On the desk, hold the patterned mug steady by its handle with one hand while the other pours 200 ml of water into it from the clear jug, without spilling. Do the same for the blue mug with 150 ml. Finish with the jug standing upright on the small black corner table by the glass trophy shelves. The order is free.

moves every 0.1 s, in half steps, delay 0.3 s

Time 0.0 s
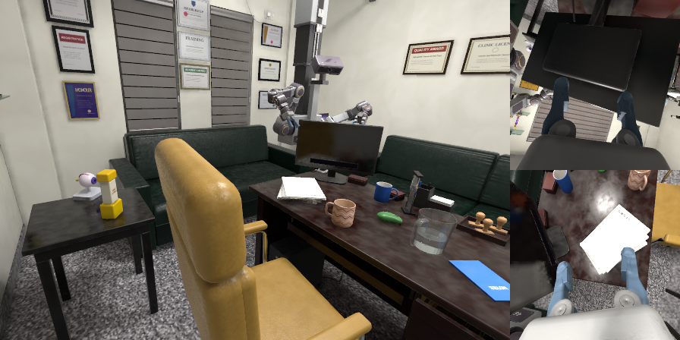C519 R561556613550578463444497417072e567505676 L671561672440558444572508431072e697546762

hold
R500498500 L500496500
R500490500e500490500 L500490500e500490500
R500478500e500478500 L500478500e500478500
R500464500e500464500 L500466500e500464500
R500452500e500454500 L500454500e500454500
R500440500e498446503 L500442500e498444499
R500434500e496442505 L500432500e498438499
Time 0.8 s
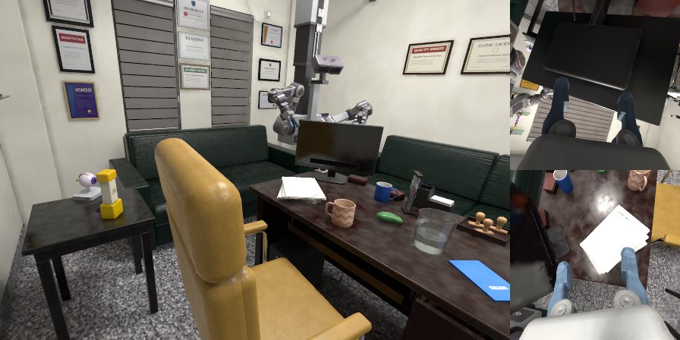C519 R561555613550578463444497417072e567504677 L671560672440558444572508431072e696544762

R500436500e498442503 L500434500e498438499
R500440500e499442502 L500440500e500442500
R500442500e500442500 L500444500e500444500
R500442500e500442500 L500444500e500444500
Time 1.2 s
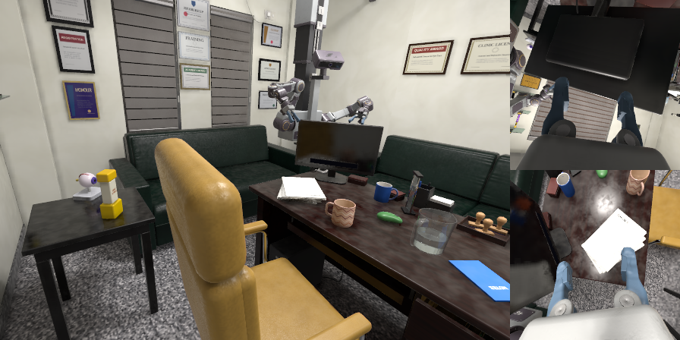C519 R561546613550578463444497417072e567496677 L671551672440558444572508431072e696536762

R500442500e500442500 L500442500e500442500
R500442500e500442500 L500440500e500442500
R500444500e500442500 L500442500e500442500
R500442500e500442500 L500442500e500442500
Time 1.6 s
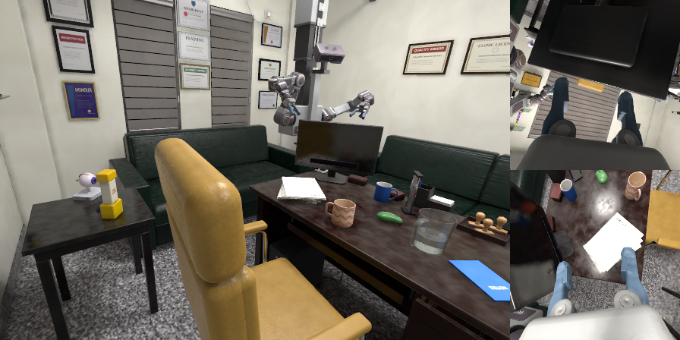C519 R561536613550578463444497417072e567484677 L671541672440558444572508431072e696525762

R500442500e500442500 L500442500e500442500
R500444500e501442498 L500444500e500442500
R500444500e501442498 L500444500e500442500
R500444500e501442498 L500444500e500442500
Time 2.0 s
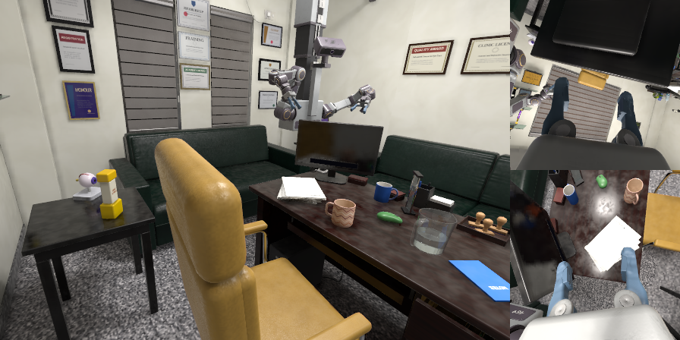C519 R561528613550578463444497417072e567478677 L671532672440558444572508431072e696518762

R500440500e500442500 L500442500e500442500
R500442500e500442500 L500442500e500442500
R500440500e499442502 L500440500e500442500
R500444500e500442500 L500444500e500444500
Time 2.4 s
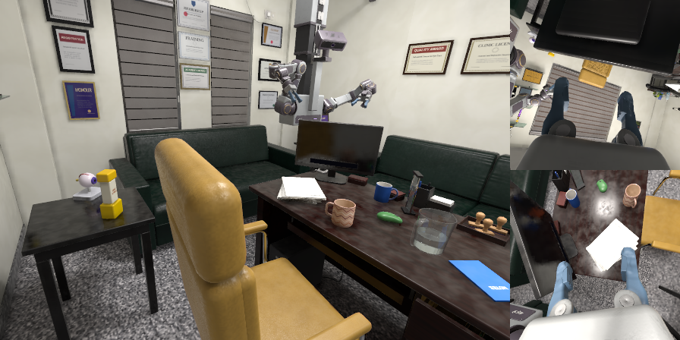C519 R561519613551578463444497417072e567468677 L671523672440558444572508431072e696509762

R500442500e500442500 L500442500e500442500
R500446500e501442498 L500446500e500444500
R500450500e502444497 L500450500e502446501
R500462500e504450495 L500462500e502454501
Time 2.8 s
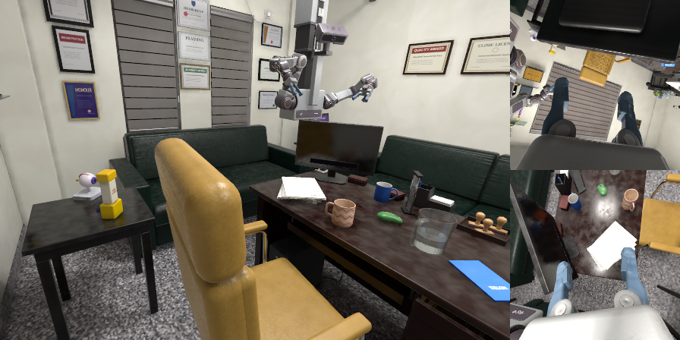C519 R561509614550578463444497417072e567459677 L671514672440558444572508431072e696500762

R500474500e504464495 L500474500e502468501
hold
hold
hold
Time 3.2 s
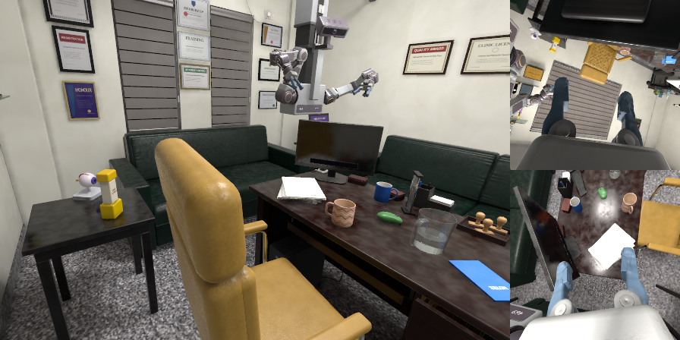C519 R561501614551578463444497417072e567450677 L671506672440558444572508431072e696491762

hold
B501499499
B505497497
B512493494
B519489490
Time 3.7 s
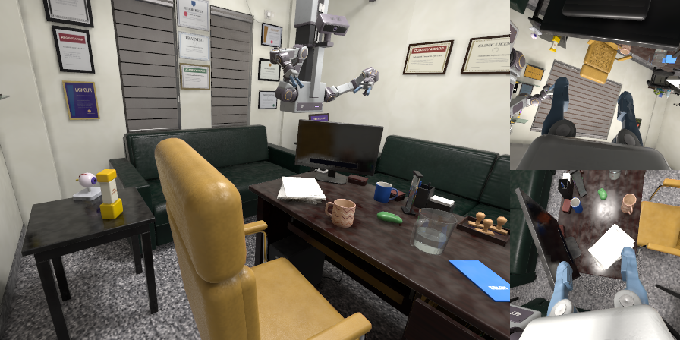C519 R561500614551578463444497417072e567448676 L671505672440558444572508431072e697489762

B526485486
B532482483
B538478480
B543475476
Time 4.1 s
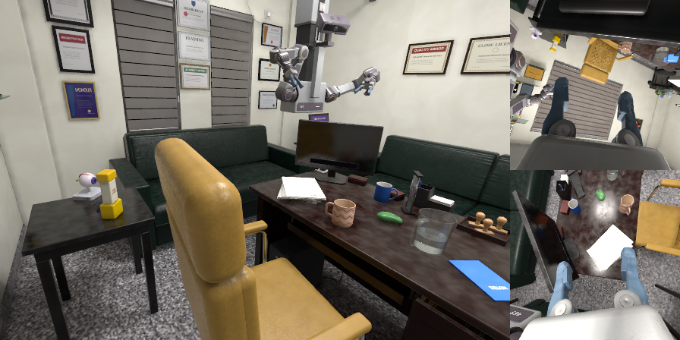C519 R560500609550578462443497418072e567448672 L671505665439558445571508430072e698489755

B548472473
B552469471
B555467470
B558465468
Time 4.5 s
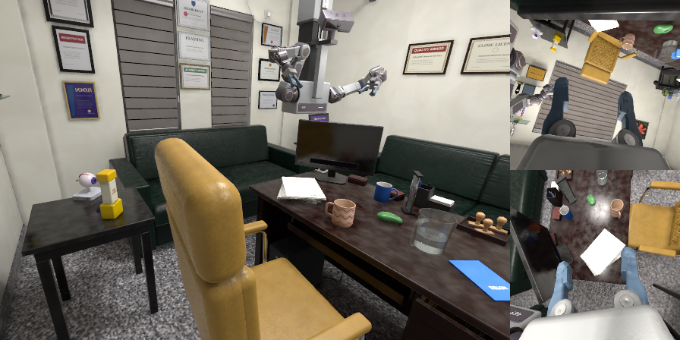C519 R555500591547578459437497422072e565448650 L669505639436558450566508425072e702489723

B561464467
B563462466
B564462465
B564461464
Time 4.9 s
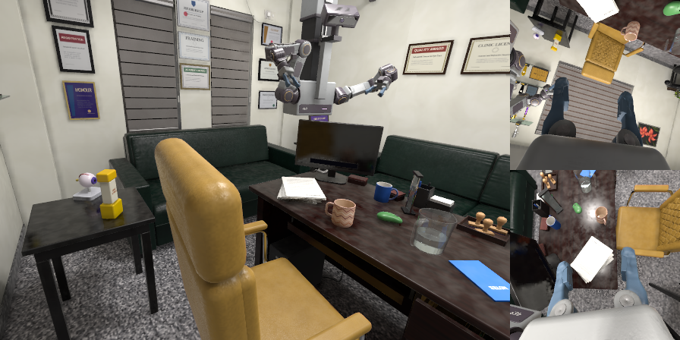C519 R546500567543578455431497428072e561448624 L664505605431558456559508420072e704489684

B563462465
B562462466
B561464467
B558465468
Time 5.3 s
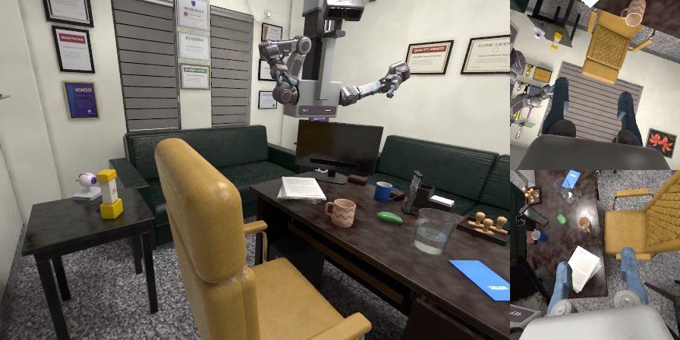C519 R534500544539578451424497435072e556448603 L656505571428558462551508415072e703489652

B555468470
B551470472
B547473474
B541475477
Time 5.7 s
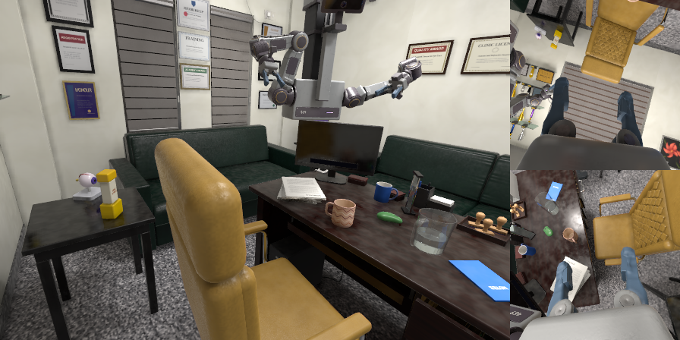C519 R520500520534578447418497442072e547448577 L643504535424558469543508410072e698489611

B536479480
B530482483
B524486487
B517490491
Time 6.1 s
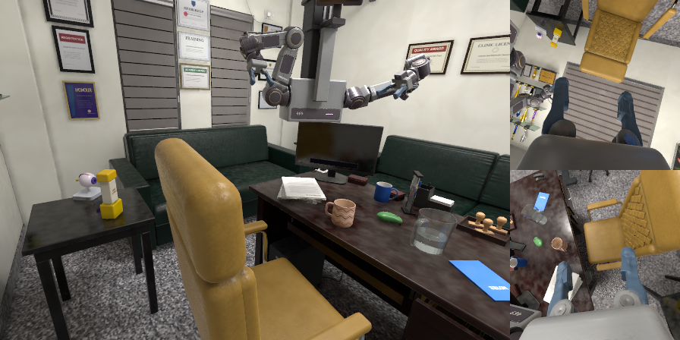C519 R507500502530578445414497449072e538448557 L631504508422558475536508407072e692489580

B511494494
hold
hold
hold
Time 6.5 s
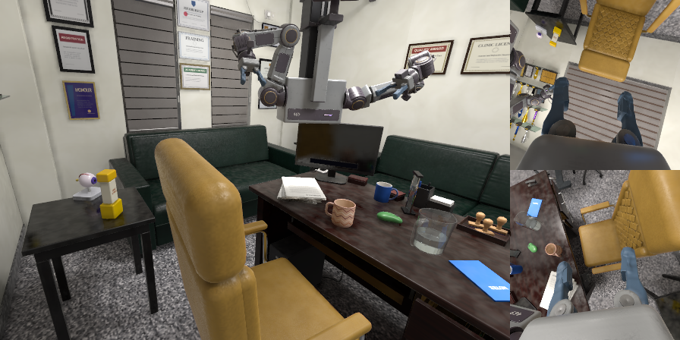C519 R499500494528578444412497452072e533448547 L623504495421558478532508406072e687489563

hold
hold
L503510500501506496460
L504520498503512492460
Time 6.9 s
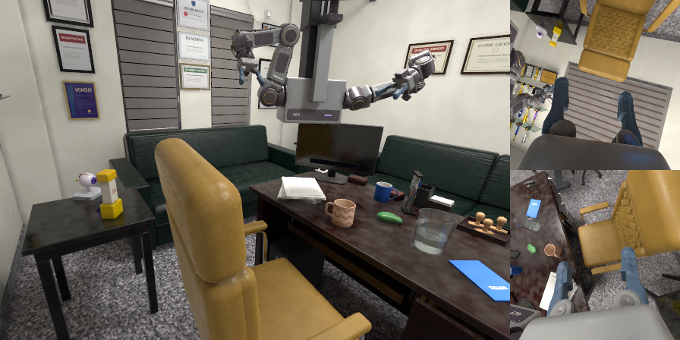C519 R498500493528578444412497453072e533448546 L623505494421558479532508405072e687489562

L508538496507520485460
L511552493509528479461
L513564493511534473500
L515568491510538470500
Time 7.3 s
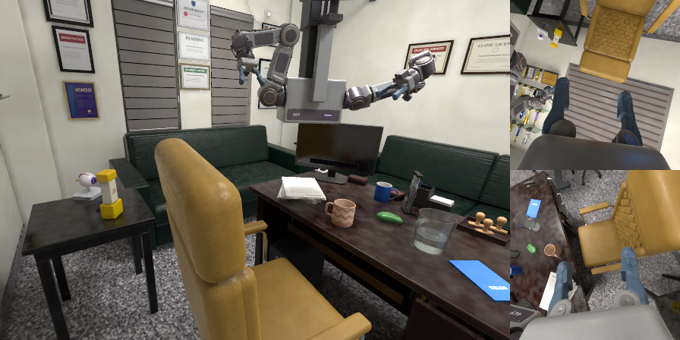C519 R498500493527578444412497453072e533448546 L623506493422559481529508405067e686488561

L516572492510538467500
L517572491508540466500
L519572492506540466500
L520572490506540466500
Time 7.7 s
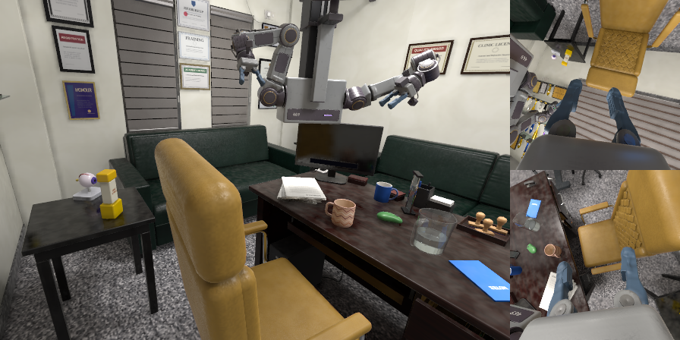C519 R498500493527578444412497453072e533448546 L625515492428569497514510402033e682482553

L519572489504538465500
L519572489503538464500
L519572489500538464500
L521572489498540466500
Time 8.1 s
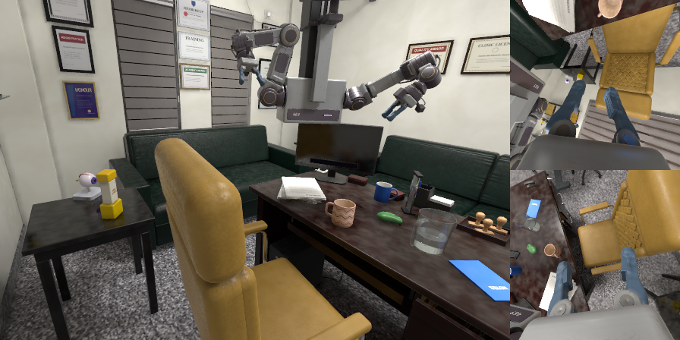C519 R498500493527578444412497453072e533448546 L627526491442580514494513401028e672474543

L520572487496540466500
L521574486496540466500
L519572485493538467500
L521572486491538465500
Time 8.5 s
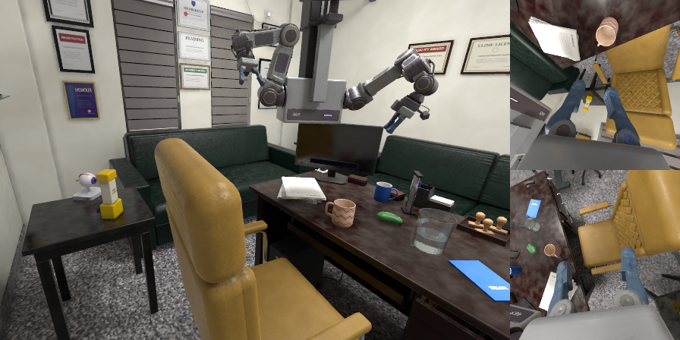C519 R498500493527578444412497453072e533448546 L631539489465590526474517405028e657470532

L519572485488538466500
L521572486488540466500
L521572483487540467500
L521572483484540468500
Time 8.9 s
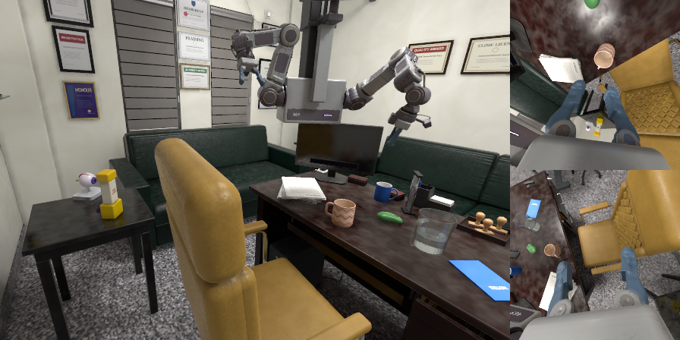C519 R498500493527578444412497453072e533448546 L634549487485595528460520411028e650470527

L519572482483538469500
L518570483480538470500
L517570481479538471500
L517570481478538473500
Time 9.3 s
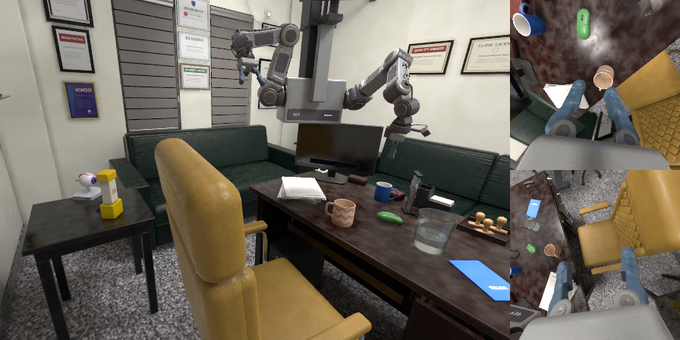C519 R498500493527578444412497453072e533448546 L637561484508597523445523420028e643473521

L517572481475538473500
L517572481473538476500
L516572479472538478500
L515572481472538478500
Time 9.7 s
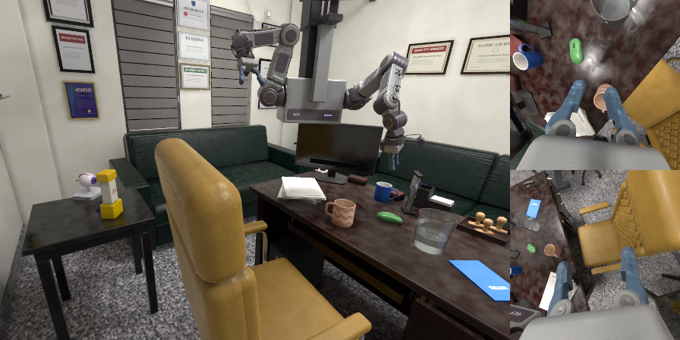C519 R498500493527578444412497453072e533448546 L640572481527596509433525430028e637477517

L515572481470538480500
L515572481469538481500
L513572480468538483500
L513570480467538484500
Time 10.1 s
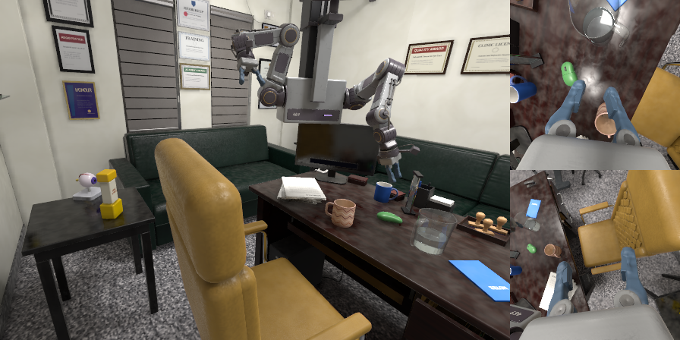C519 R498500493527578444412497453072e533448546 L643585478540591486422526443028e632485512

L513570480467538487500
L512566481469536488500
L509556485472530491500
L509542489478522493500
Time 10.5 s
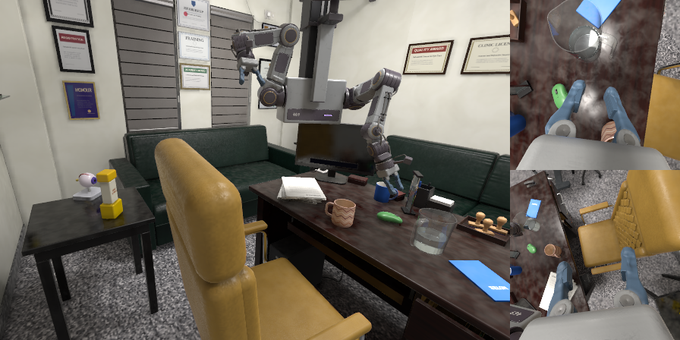C519 R498500493527578444412497453072e533448546 L645595475543583466415525454028e629493509

L505526494485514496500
hold
hold
hold
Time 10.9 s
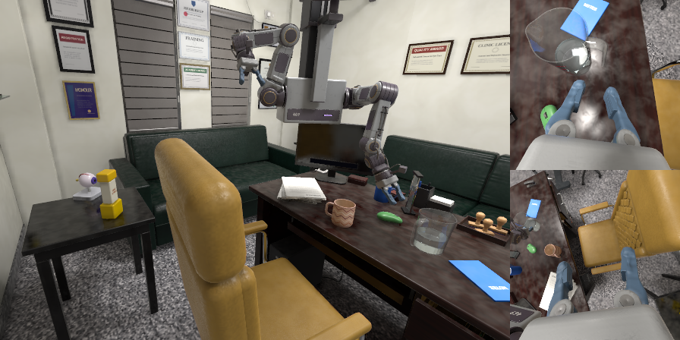C519 R498500493527578444412497453072e533448546 L647605472540574446409525466028e628504507

L500500500
hold
L501502498
L505512491
L509526479
L517544465
